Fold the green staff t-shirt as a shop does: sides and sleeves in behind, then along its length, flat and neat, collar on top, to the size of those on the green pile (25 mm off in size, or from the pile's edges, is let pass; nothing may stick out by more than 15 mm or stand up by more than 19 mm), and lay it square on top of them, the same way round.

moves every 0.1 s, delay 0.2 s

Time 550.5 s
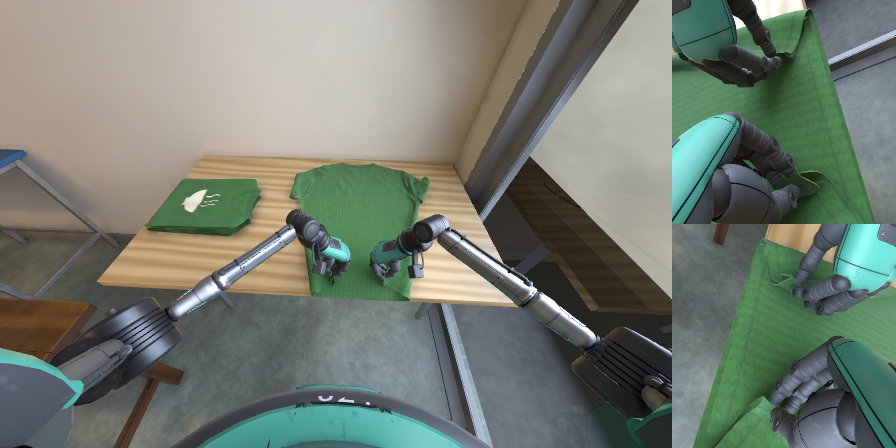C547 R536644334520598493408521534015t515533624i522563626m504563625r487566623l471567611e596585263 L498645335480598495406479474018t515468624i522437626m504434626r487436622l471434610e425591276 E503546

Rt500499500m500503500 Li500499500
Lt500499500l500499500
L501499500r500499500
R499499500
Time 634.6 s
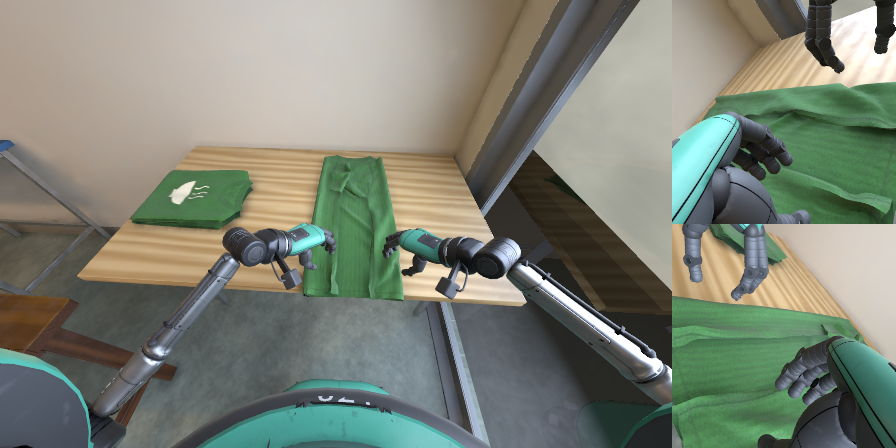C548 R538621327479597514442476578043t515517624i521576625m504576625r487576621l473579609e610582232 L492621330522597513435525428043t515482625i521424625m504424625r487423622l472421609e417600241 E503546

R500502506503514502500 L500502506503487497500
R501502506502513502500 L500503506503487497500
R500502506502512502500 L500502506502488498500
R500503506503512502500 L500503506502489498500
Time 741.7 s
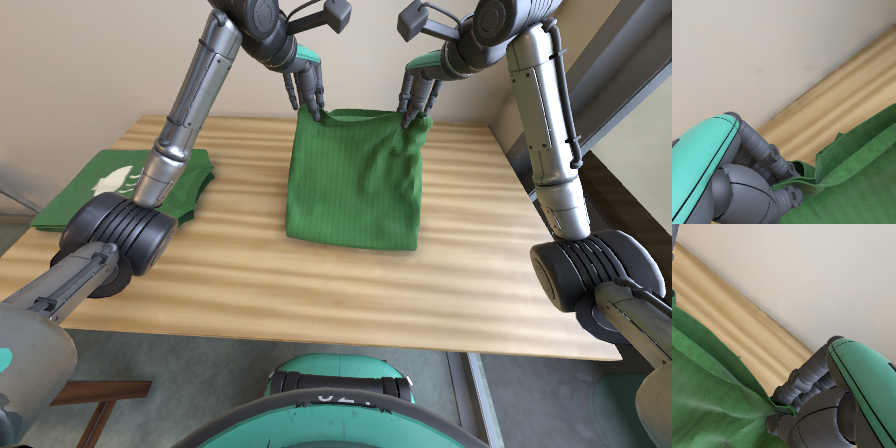C555 R533560357486599507487492599000t515536625i521552626m502550625r487547622l473549609e583571280 L491559361514599505480508402000t516462624i522448626m503454625r488453622l472452609e426566292 E503546

R499487484503499501500 L499488483503501499500e492500497
R499489486502499501500 L499490485502500499500
R499491488 L499491487502500499500
R499495493501500500500 L499495492
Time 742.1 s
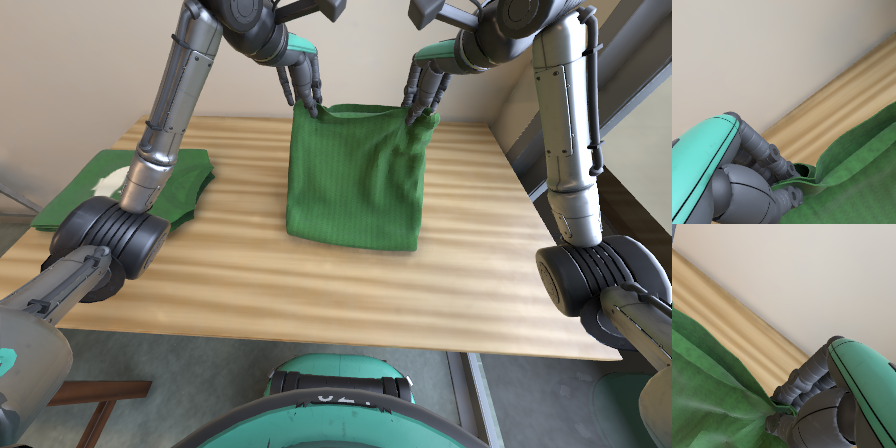C555 R533555351485598511487487598000t515536625i521552626m502550625r487547622l473549609e585572279 L490554354516598510479513403000t516462624i522448626m503454625r488453622l472452609e423567291 E503546

R500498497
hold
hold
R500499500 L500499500
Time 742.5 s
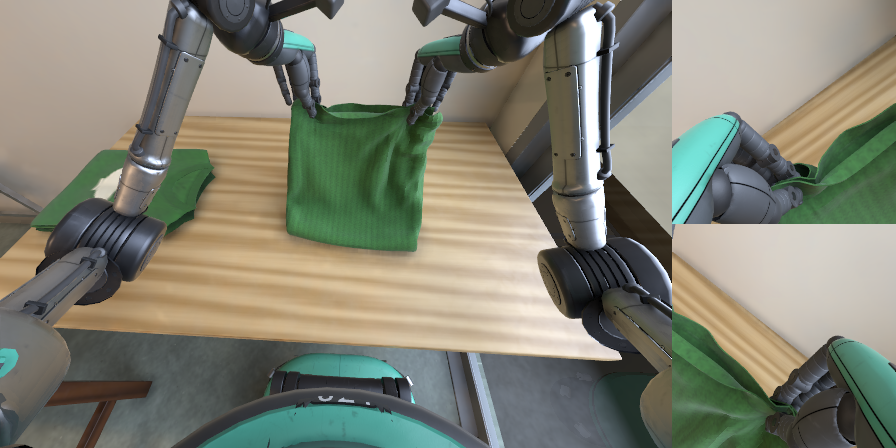C555 R533553349485598512487486598000t515536625i521552626m502550625r487547622l473549609e585572279 L490553352517598511479514403000t516462624i522448626m503454625r488453622l472452609e423567291 E503546

hold
hold
hold
B494500500
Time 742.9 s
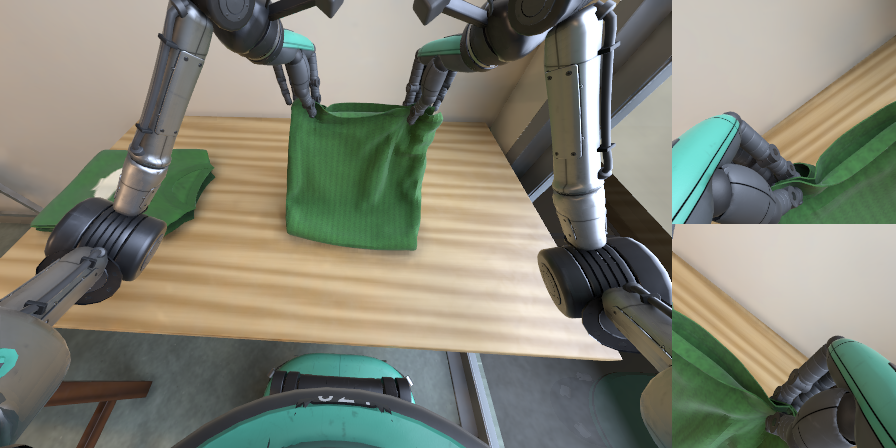C555 R533553349485598512487486598000t515536625i521552626m502550625r487547622l473549609e585572279 L490553352517598510479514403000t516462624i522448626m503454625r488453622l472452609e423567291 E503546

B484500500
B471500500
B460500500
B450500500
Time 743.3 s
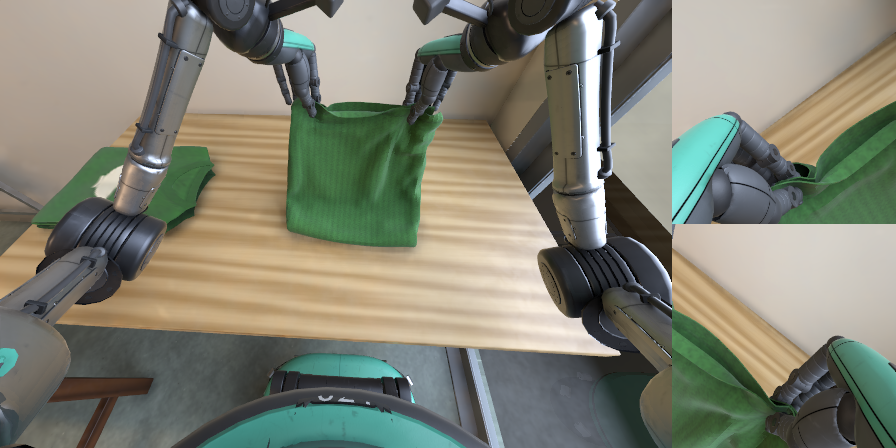C555 R533554349485598511487487598000t515536625i521552626m502550625r487547622l473549609e585572277 L490553352516598510479513403000t516462624i522448626m503454625r488453622l472452609e423566289 E503546

B442500500
B436499499
B432499499
B430500500
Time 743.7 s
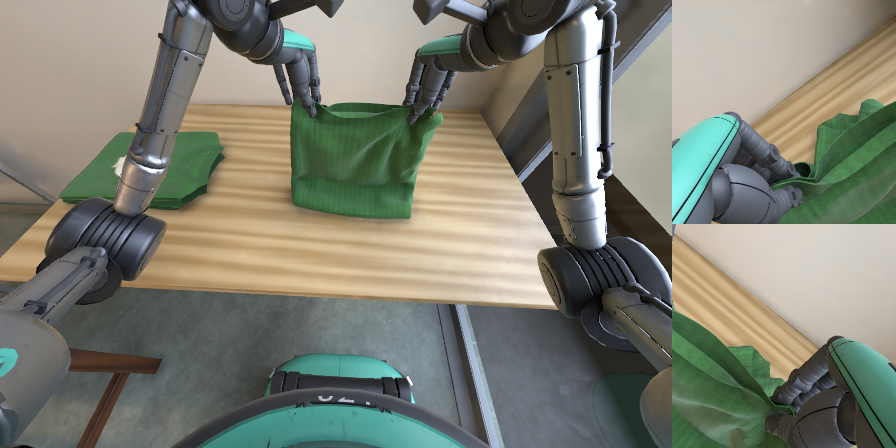C555 R533553349485598511487487598000t515536625i521552626m502550625r487547622l473549609e585572279 L490553352517598510479514403000t516462624i522448626m503454625r488453622l472452609e423567290 E503546

B430500500
B433500500
B437500500
B444500500
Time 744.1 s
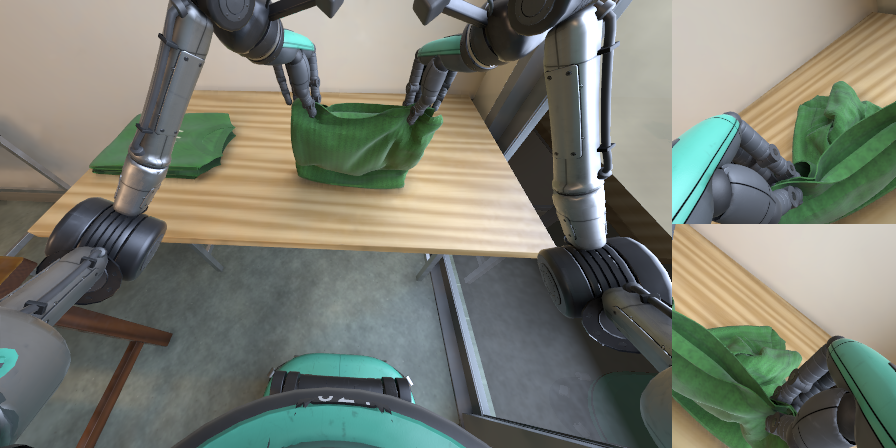C555 R533553349485598512487486598000t515536625i521552626m502550625r487547622l473549609e585572279 L490553352517598511479514403000t516462624i522448626m503454625r488453622l472452609e423567291 E503546

B452499499
B462500499
B473500500
B485500500
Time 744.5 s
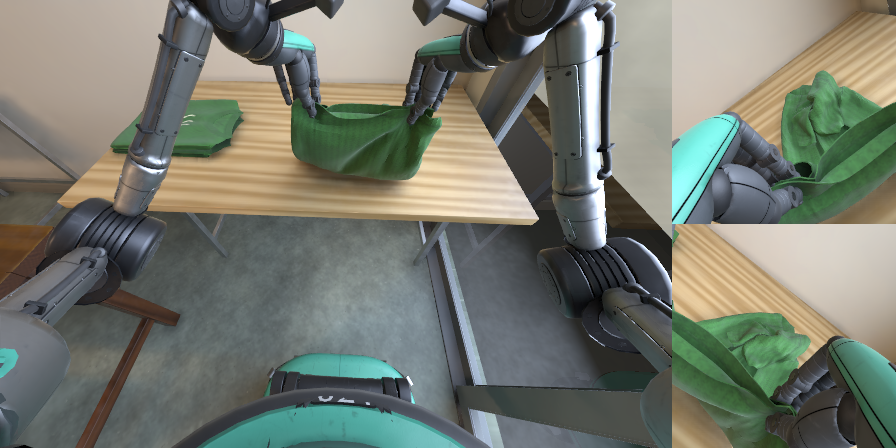C555 R533553349485598512487486598000t515536625i521552626m502550625r487547622l473549609e585572280 L490552352517598511479514403000t516462624i522448626m503454625r488453622l472452609e423567292 E503546

hold
hold
hold
hold
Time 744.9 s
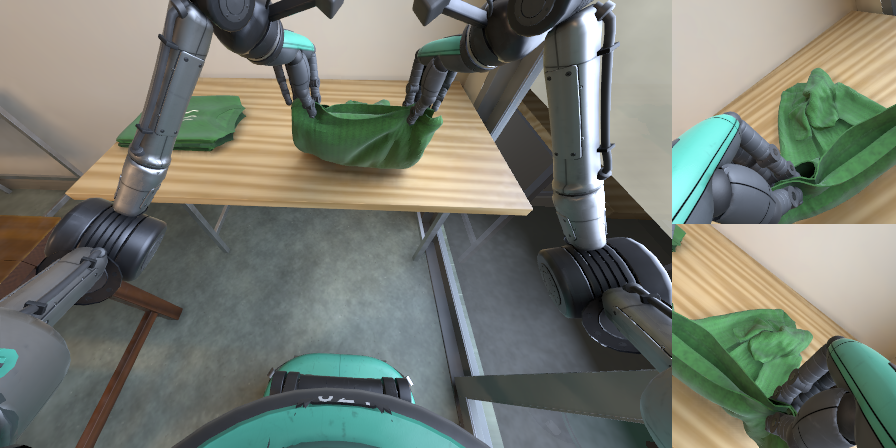C555 R533553349485598512487486598000t515536625i521552626m502550625r487547622l473549609e585572279 L490553352517598511479514403000t516462624i522448626m503454625r488453622l472452609e423567291 E503546

hold
hold
hold
hold
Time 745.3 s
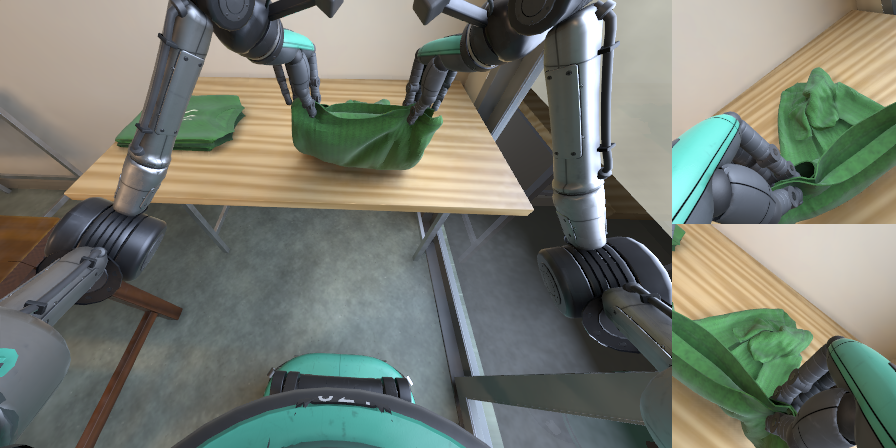C555 R533553349485598512487486598000t515536625i521552626m502550625r487547622l473549609e585572279 L490553352517598511479514403000t516462624i522448626m503454625r488453622l472452609e423567291 E503546

hold
hold
hold
hold
hold
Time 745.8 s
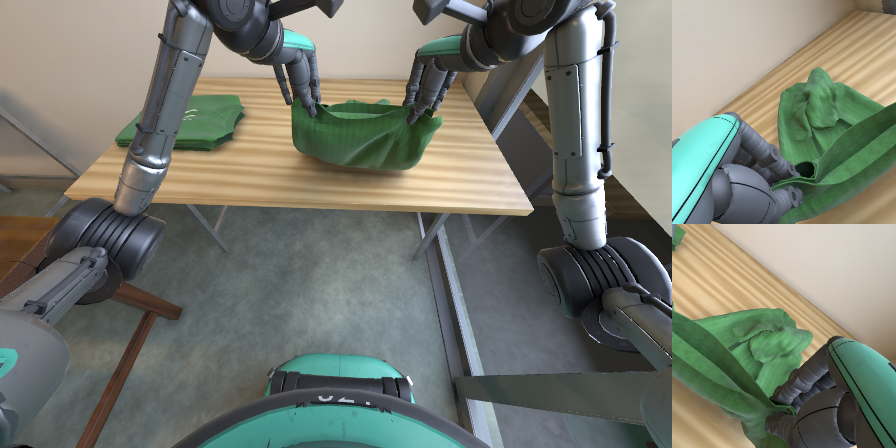C555 R533553349485598512487486598000t515536625i521552626m502550625r487547622l473549609e585572279 L490553352517598511479514403000t516462624i522448626m503454625r488453622l472452609e423567291 E503546

R500504496501500500500 L500504496501500500500
R500508492502500500500 L499508492502500500500
R500512489503500501500 L499512489503500499500
R500513489503500501500 L499514488503500499500
R499516488504500501500 L499516487503500499500
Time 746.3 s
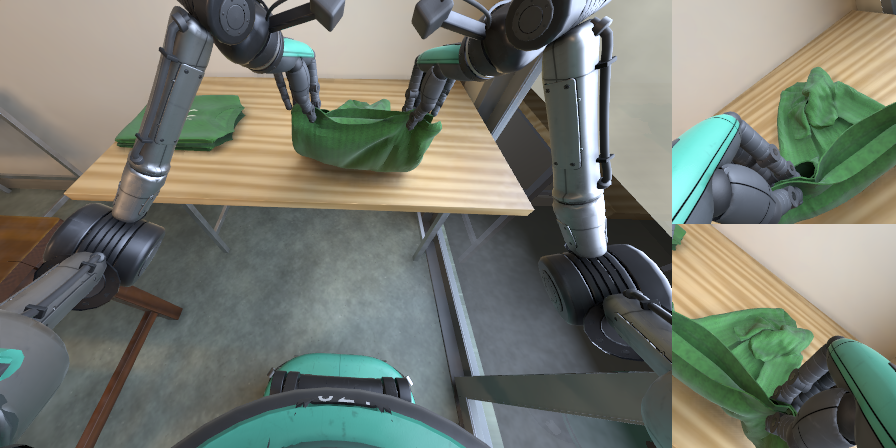C555 R533556347484598514487484598000t515536625i521552626m502550625r487547622l473549609e586575276 L490556350517598513479516404000t516462624i522448626m503454625r488453622l472452609e421570288 E503546

R499518486504500500500 L499518486504500500500
R499520485505500500500 L499520484505500499500
R499520484505500501500 L498521483505500499500
R500521484505500501500 L498522483505500499500
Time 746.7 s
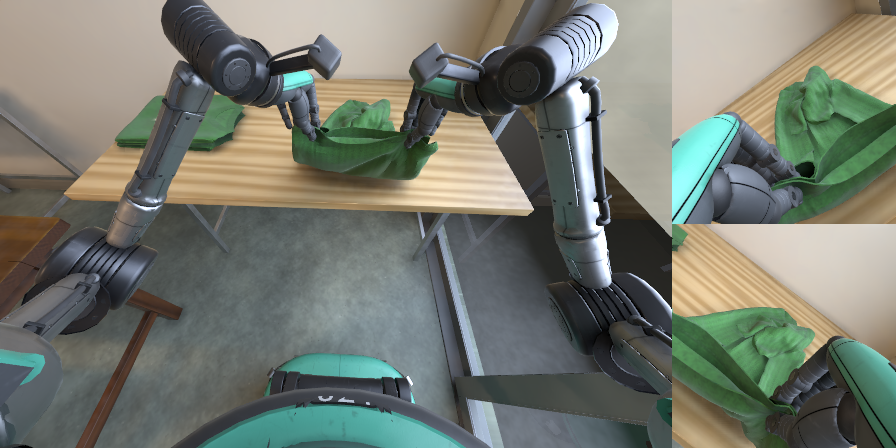C555 R532563342484597520487478597000t515537625i521552626m502550625r487547622l473549609e590581267 L489563344518597519480522405000t516462624i522448626m503454625r488453622l472452609e416576281 E503546

R499522484505499501500 L498522484505500499500
R499523484506499501500 L499524484506501499500
R500524484506500501500 L498524483506500499500
R500524484507500501500t506543475 L498524483507500499500
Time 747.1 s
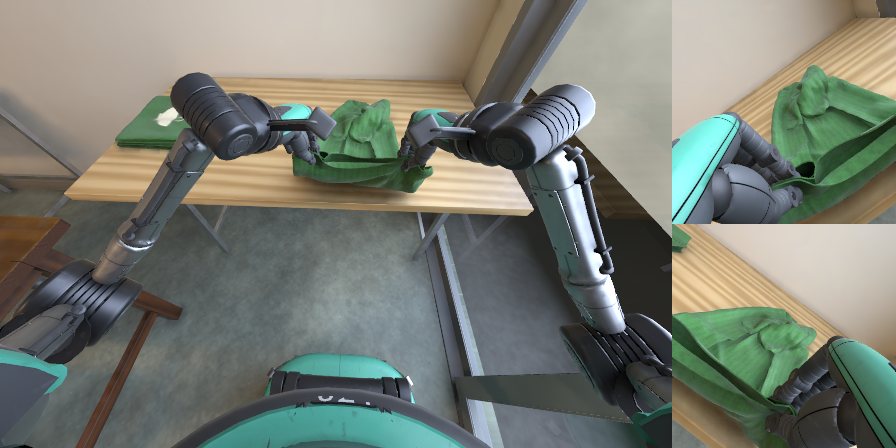C555 R532572335482594527487470595000t515537625i521552626m502550625r487547622l473549609e594587253 L489572338520595526480530407000t516461624i522448626m503454625r488453622l472452609e410581271 E503546

R500524485507500501500 L499524484507500499500
R499523485507500501500 L499524484507500499500
R500523486507500500500 L499524485506500499500
R499523486507500501500 L499524486506500499500
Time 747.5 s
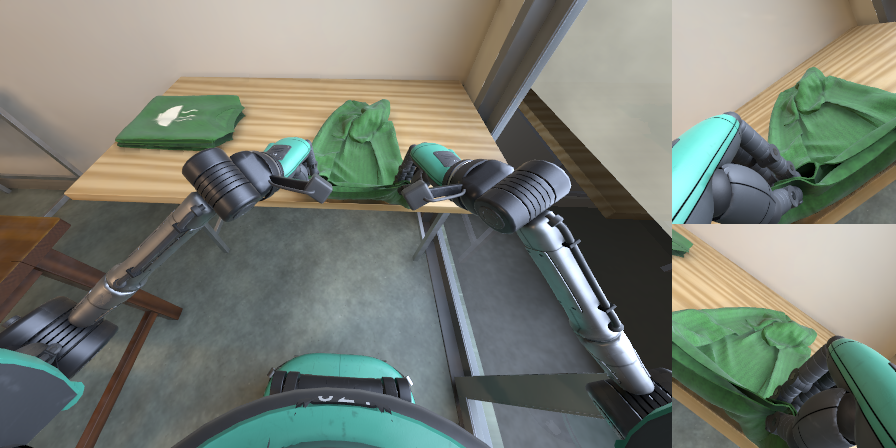C555 R532582330481591537488461591000t515537625i521552626m502550625r487547622l473549609e597590237 L488582332522591535481539410000t517461624i522448626m503454625r488453622l472452609e404585258 E503546

R500522487506500501500 L499523487507500498500
R500520488506500501500 L499521487507500498500
R499519489506500501500 L499519488506501499500
R499518490506500500500 L499518489505501499500
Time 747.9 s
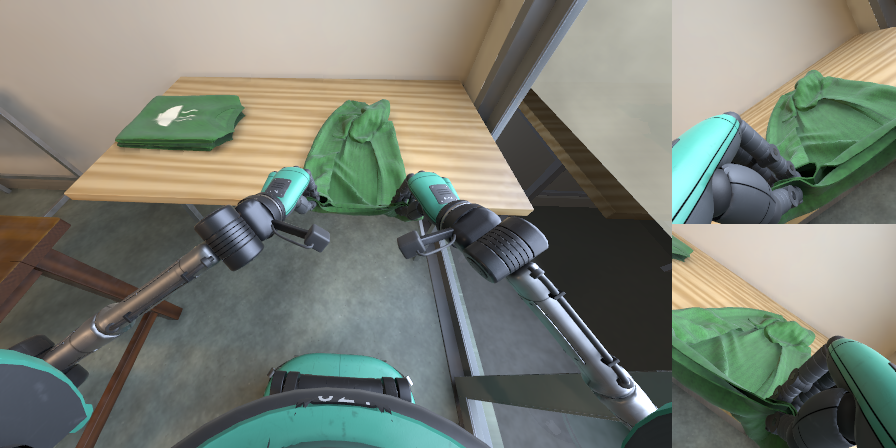C555 R532591325480587545488452587000t515537625i521552626m502550625r487547622l473549609e599590222 L488591327524587543482548414000t517461624i522448626m503454625r488453622l472452609e399586246 E503546

R500517491505500500500 L499517491505500499500e494498481
R500514492504500501500 L499515492505500499500
R500511494504500501500 L500511494504500499500
R500507497 L500507496
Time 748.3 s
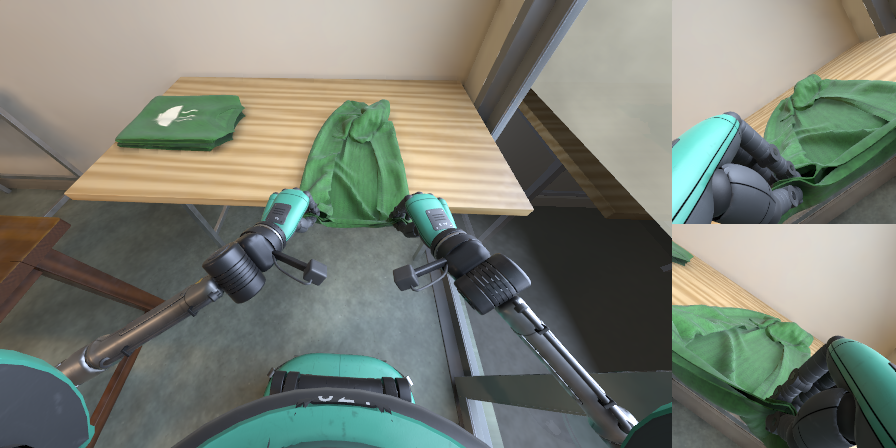C555 R532598321479583551489446583000t515537625i521553626m502550625r487547622l473549609e597590211 L487598323525583550482554418000t517461624i522448626m503454625r488453622l472452609e397586238 E503546

R500503499
hold
hold
hold
